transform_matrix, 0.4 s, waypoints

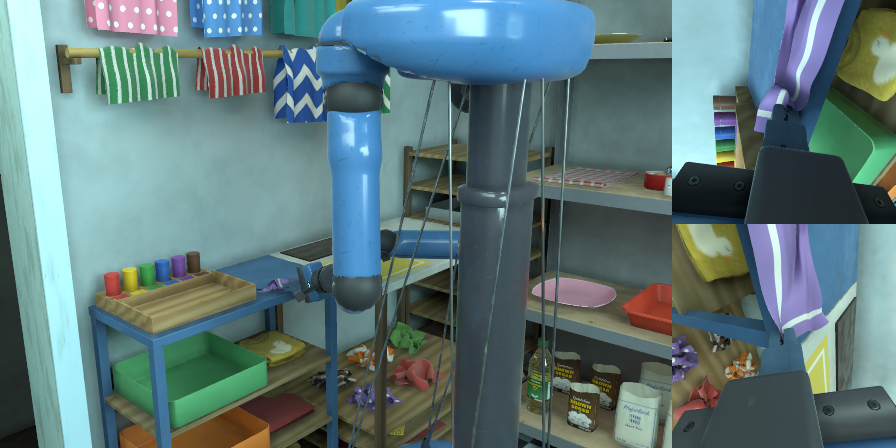R 443 -111 738, 82 0 -57, 57 0 82, 2. L 452 57 747, 94 0 -34, -34 0 -94, 2. Base. Camera -748 1151 1323, 66 -71 -24, -73 -68 -1
right matrix: 0.000 0.570 0.821 0.443 1.000 -0.001 0.001 -0.111 0.001 0.821 -0.570 0.738; gripper: 0.002
left matrix: 0.002 -0.340 0.940 0.452 -1.000 -0.002 0.001 0.057 0.002 -0.940 -0.340 0.747; gripper: 0.002
base: 0.000 0.000 0.000

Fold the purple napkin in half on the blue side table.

right matrix: -0.001 0.573 0.819 0.443 1.000 0.001 0.000 -0.111 -0.001 0.819 -0.573 0.742; gripper: 0.000
left matrix: 0.002 -0.357 0.934 0.452 -1.000 0.001 0.002 0.058 -0.002 -0.934 -0.357 0.751; gripper: 0.003
